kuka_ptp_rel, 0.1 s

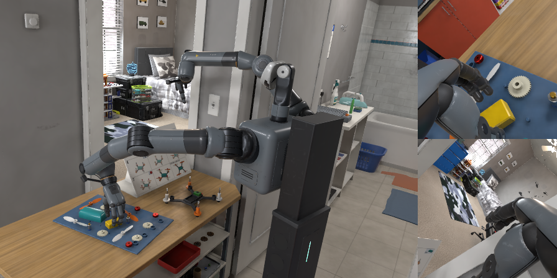R joints 142 21 -133 58 -76 70 -110, 685 -26 470, 24 -36 -90, 86 -36 37, 96, tips 17 -13 122, 29 106 123, 6 107 125, -18 107 121. L joints 69 74 -107 62 -66 90 -5, 442 475 46, 2 1 -100, 100 2 2, 52, tips 17 -13 124, 27 -81 125, 6 -81 124, -13 -40 67. Torso joints 634. Base. Camera -689 1024 828, 70 -64 -32, -65 -75 8

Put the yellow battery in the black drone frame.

L: PTP_REL {A1 -0.27, A2 -0.32, A3 0.01, A4 -0.32, A5 0.06, A6 -0.21, A7 -0.06}
L: GRIP(52.1)
